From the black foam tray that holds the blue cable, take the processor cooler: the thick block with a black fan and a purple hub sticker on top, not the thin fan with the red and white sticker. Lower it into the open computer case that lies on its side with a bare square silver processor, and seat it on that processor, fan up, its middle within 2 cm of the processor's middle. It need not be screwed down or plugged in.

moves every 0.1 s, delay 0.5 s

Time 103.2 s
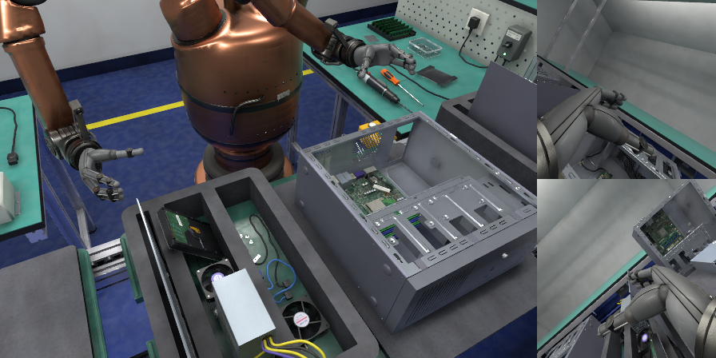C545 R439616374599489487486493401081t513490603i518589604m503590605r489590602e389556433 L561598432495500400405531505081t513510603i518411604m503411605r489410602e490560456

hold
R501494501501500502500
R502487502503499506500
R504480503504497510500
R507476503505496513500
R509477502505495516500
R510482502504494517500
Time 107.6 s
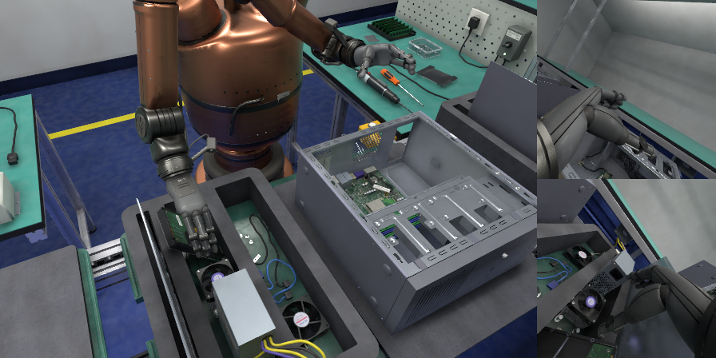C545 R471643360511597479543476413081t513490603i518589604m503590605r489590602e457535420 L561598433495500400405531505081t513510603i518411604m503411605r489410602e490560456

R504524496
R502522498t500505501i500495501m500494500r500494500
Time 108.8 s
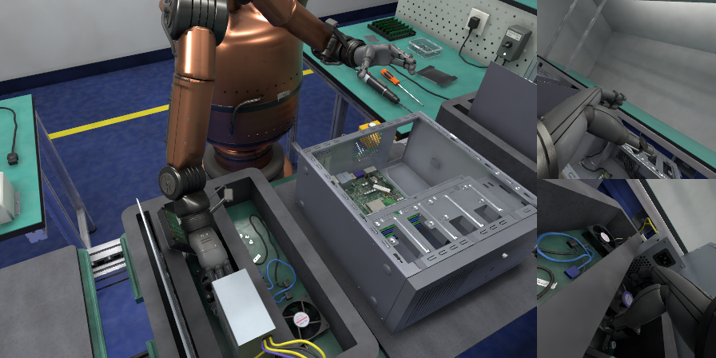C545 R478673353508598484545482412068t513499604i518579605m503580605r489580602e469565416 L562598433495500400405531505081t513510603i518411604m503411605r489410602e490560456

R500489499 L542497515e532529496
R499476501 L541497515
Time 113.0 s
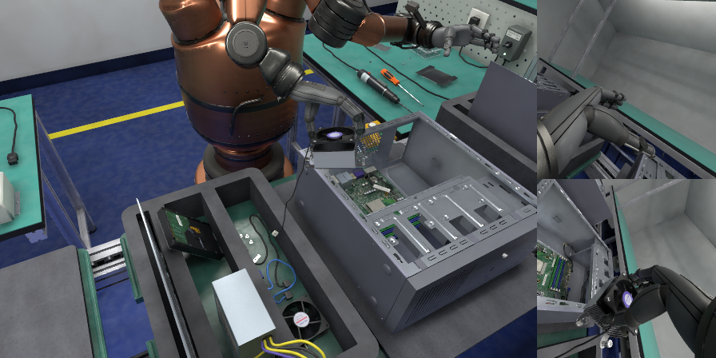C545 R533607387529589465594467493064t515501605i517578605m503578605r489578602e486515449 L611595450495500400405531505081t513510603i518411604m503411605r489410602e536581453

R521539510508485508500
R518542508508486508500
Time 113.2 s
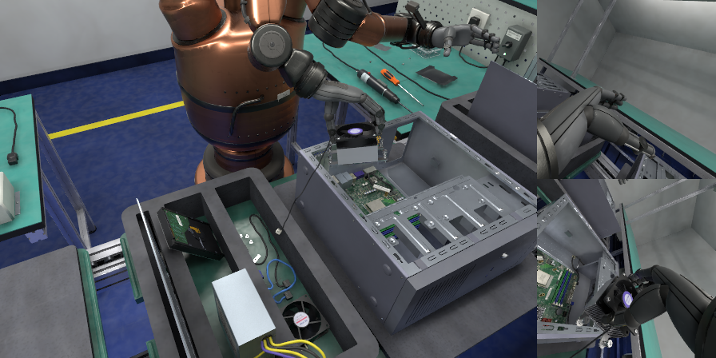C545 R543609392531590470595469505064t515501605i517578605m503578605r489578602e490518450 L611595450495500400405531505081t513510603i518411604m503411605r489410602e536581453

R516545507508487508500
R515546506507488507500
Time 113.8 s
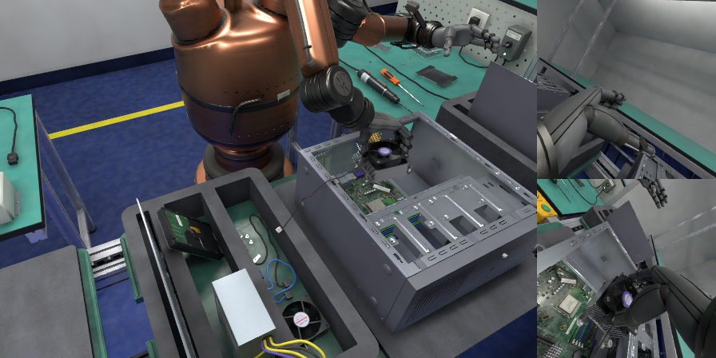C545 R561631402522597493592482536064t515501605i517578605m503578605r489578602e501541444 L611595450495500400405531505081t513510603i518411604m503411605r489410602e536581453

R501510500
hold
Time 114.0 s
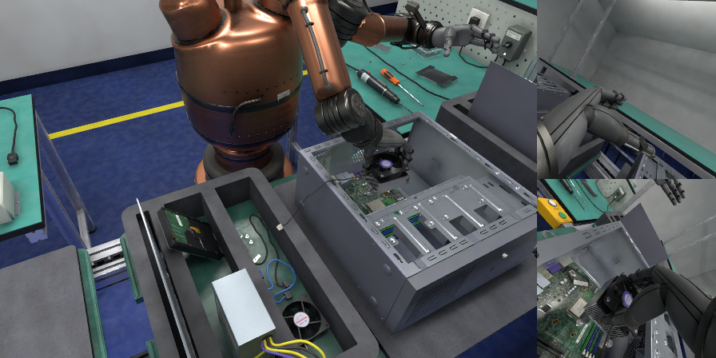C545 R564642403517599501589485543064t515501605i517578605m503578605r489578602e503554441 L611595450495500400405531505081t513510603i518411604m503411605r489410602e536581453

hold
hold
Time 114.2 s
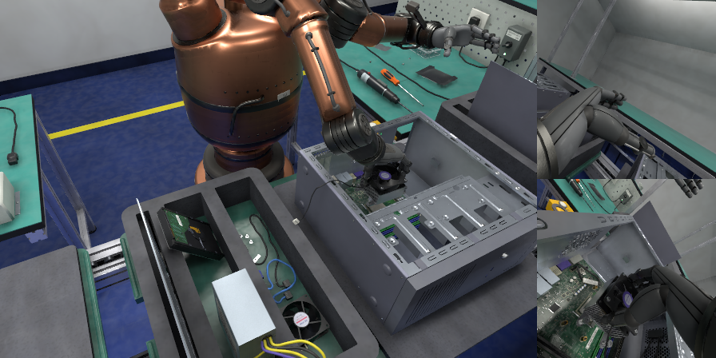C545 R565651404514599504588486546064t515501605i517578605m503578605r489578602e503565439 L611595450495500400405531505081t513510603i518411604m503411605r489410602e536581453

hold
hold
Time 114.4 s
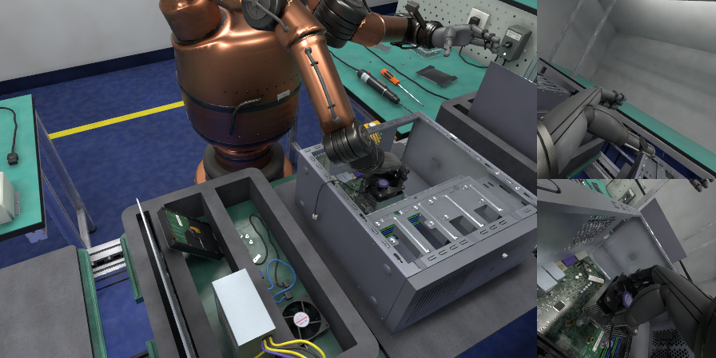C545 R565656405514599504587486546064t515501605i517578605m503578605r489578602e502570438 L611595450495500400405531505081t513510603i518411604m503411605r489410602e536581453

hold
R499497500
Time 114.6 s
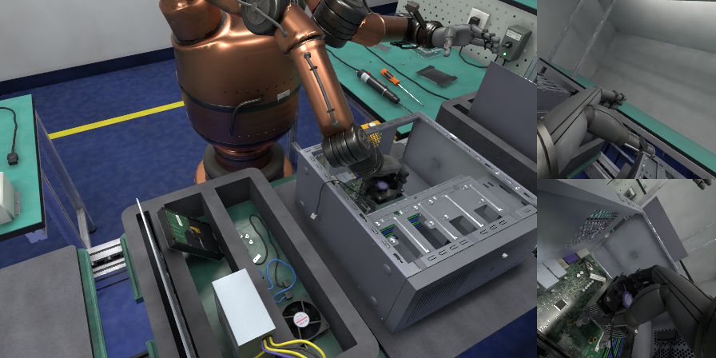C545 R565657404514599504587486546064t515501605i517578605m503578605r489578602e502571438 L611595450495500400405531505081t513510603i518411604m503411605r489410602e536581453

hold
hold
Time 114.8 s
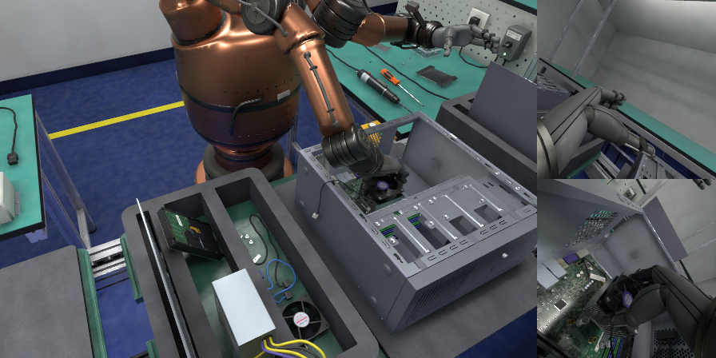C545 R565657404514599504588486546064t515501605i517578605m503578605r489578602e502571438 L611595450495500400405531505081t513510603i518411604m503411605r489410602e536581453

hold
hold
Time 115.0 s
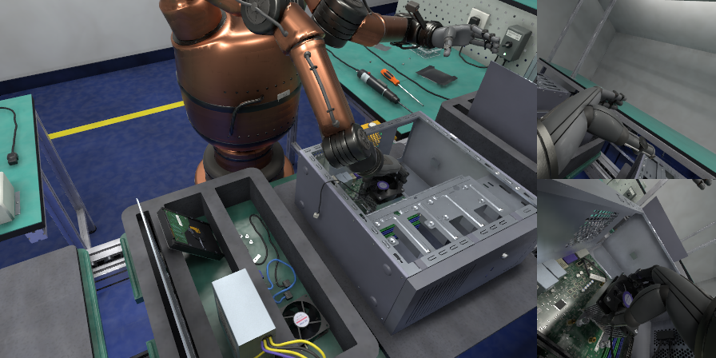C545 R565657404514599504588486546064t515501605i517578605m503578605r489578602e502571438 L611595450495500400405531505081t513510603i518411604m503411605r489410602e536581453

hold
hold
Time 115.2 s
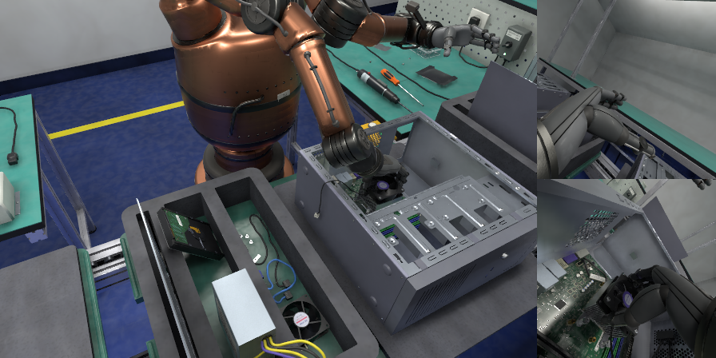C545 R565657404514599504588486546064t515501605i517578605m503578605r489578602e502571438 L611595450495500400405531505081t513510603i518411604m503411605r489410602e536581453

hold
R502505503500498499500
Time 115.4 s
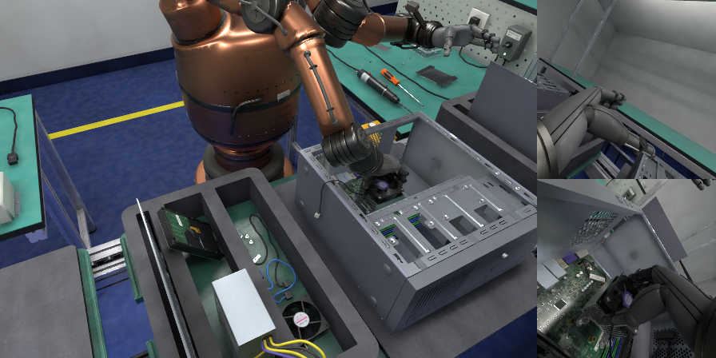C545 R565656404514599504588486546064t515501605i517578605m503578605r489578602e502571438 L611595450495500400405531505081t513510603i518411604m503411605r489410602e536581453

R503510504500497499500
R502510503
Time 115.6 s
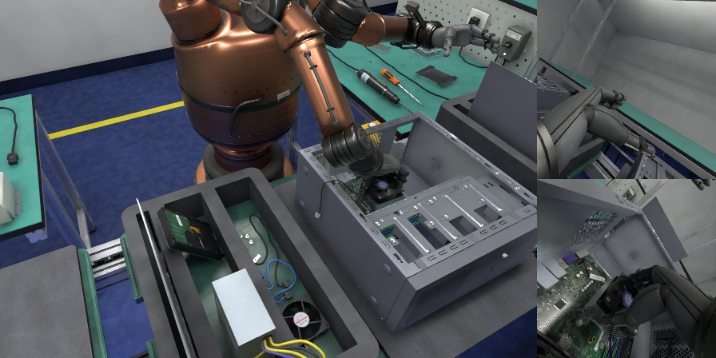C545 R565656404514599504587486546064t515501605i517578605m503578605r489578602e502571438 L611595450495500400405531505081t513510603i518411604m503411605r489410602e536581453

R501507502500499500500
R500506501
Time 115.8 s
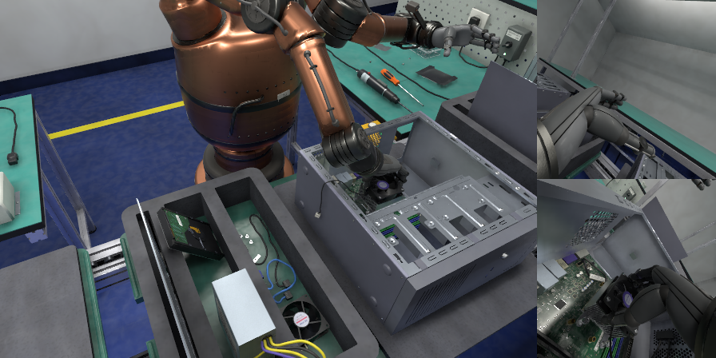C545 R565656404514599504587486546064t515501605i517578605m503578605r489578602e502571438 L611595450495500400405531505081t513510603i518411604m503411605r489410602e536581453

R499506500
R500503500
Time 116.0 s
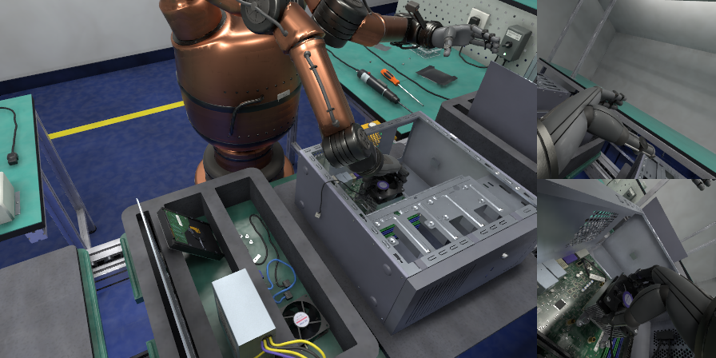C545 R565657405514599504587485547064t515501605i517578605m503578605r489578602e502572438 L611595450495500400405531505081t513510603i518411604m503411605r489410602e536581453

R500500500
Rm501487499r501493500
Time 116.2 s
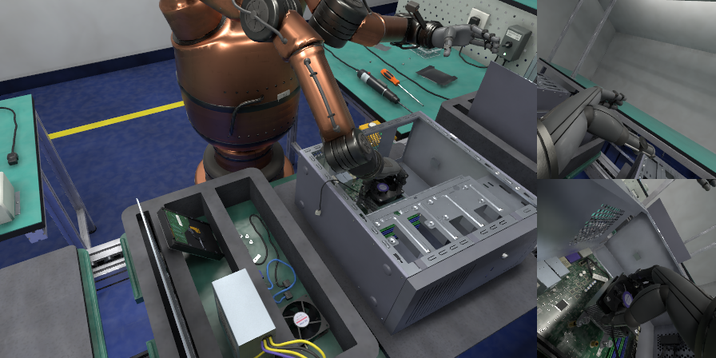C545 R566660405514599504586485549064t515501605i517578605m503578605r489578602e502575438 L611595450495500400405531505081t513510603i518411604m503411605r489410602e536581453

hold
hold
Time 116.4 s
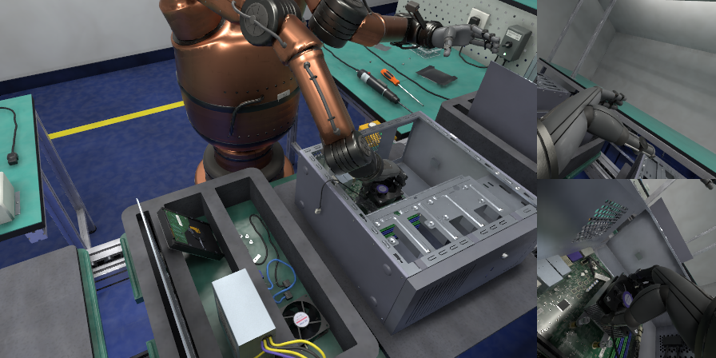C545 R566661406514599505586485549064t515501605i517578605m503578605r489578602e501577438 L611595450495500400405531505081t513510603i518411604m503411605r489410602e536581453

R500500500t501543492
Rt499532497i500483501m500493500r501497501
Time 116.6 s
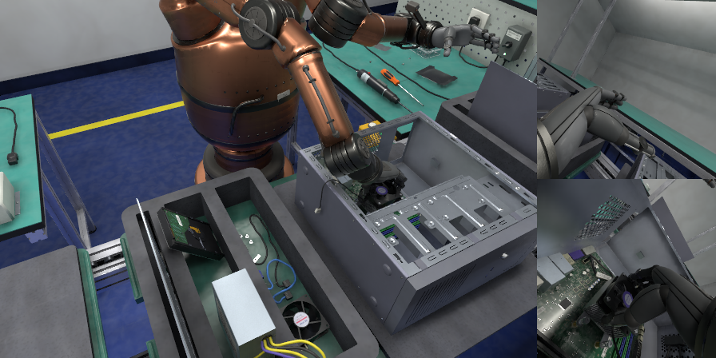C545 R566662406514599505586485549064t515501605i517578605m503578605r489578602e501578438 L611595450495500400405531505081t513510603i518411604m503411605r489410602e536581453

R500499500t498509502i500498502m500502501r500505501
R500498500t497493500i501507500m500509500r500510500
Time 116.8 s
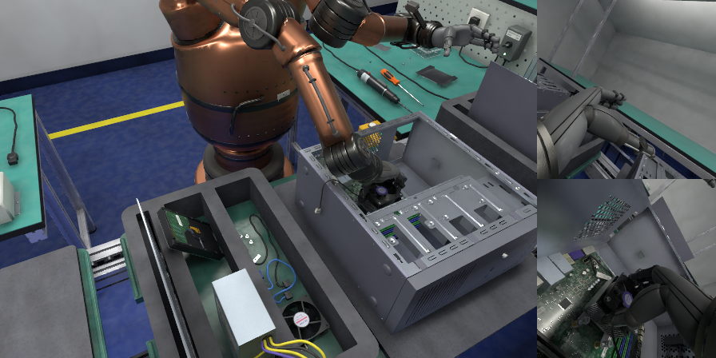C545 R566662406514599504586485549064t515501605i517578605m503578605r489578602e501578438 L611595450495500400405531505081t513510603i518411604m503411605r489410602e536581453

R500492501t497490499m500510500r500509500e505492503
R499485500t498490497i501508498
